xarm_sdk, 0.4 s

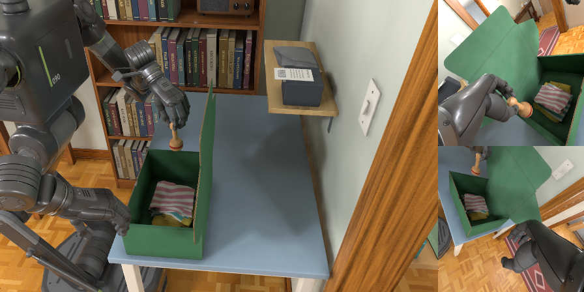R 315 -380 1035, 0 0 -100, 77 64 0, 44, tips 15 17 124, 21 76 125, 4 76 125, -13 77 121, -28 79 110. L 356 29 1020, 15 -9 -99, -84 52 -17, 17, tips 16 -31 124, 21 -62 125, 4 -65 125, -12 -59 122, -27 -61 109. Base. Camera 616 -801 1623, -11 78 -62, 99 15 1
right.set_servo_cartesian([314.8, -379.7, 1034.8, -180.0, 0.0, 129.8])
right.set_gripper_position(388)
right.move_thumb(14.9, 17.4, 124.1)
right.move_index(21.0, 75.9, 125.1)
right.move_middle(3.8, 76.4, 125.3)
right.move_ring(-12.8, 76.5, 121.4)
right.move_little(-27.9, 78.8, 109.7)
left.set_servo_cartesian([355.5, 28.6, 1019.6, -170.1, -0.1, -121.8])
left.set_gripper_position(151)
left.move_thumb(15.5, -31.5, 124.1)
left.move_index(21.2, -62.4, 125.1)
left.move_middle(3.9, -64.8, 125.1)
left.move_ring(-12.3, -58.5, 121.9)
left.move_little(-27.1, -60.6, 109.4)
base.move(0.0, 0.0, 0.0)

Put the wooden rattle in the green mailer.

right.set_servo_cartesian([314.5, -379.5, 1034.8, -180.0, 0.1, 129.9])
right.set_gripper_position(387)
right.move_thumb(15.1, 17.1, 124.1)
right.move_middle(3.8, 75.9, 124.6)
right.move_ring(-12.8, 76.7, 121.4)
right.move_little(-27.8, 78.9, 109.7)
left.set_servo_cartesian([353.9, -42.4, 1010.5, -170.1, -0.2, -123.6])
left.set_gripper_position(21)
left.move_thumb(15.7, -40.5, 121.8)
left.move_index(20.8, -57.8, 123.9)
left.move_middle(4.2, -60.1, 123.4)
left.move_ring(-12.3, -58.4, 121.9)
left.move_little(-27.0, -60.6, 109.4)
base.move(0.1, -0.1, 0.0)
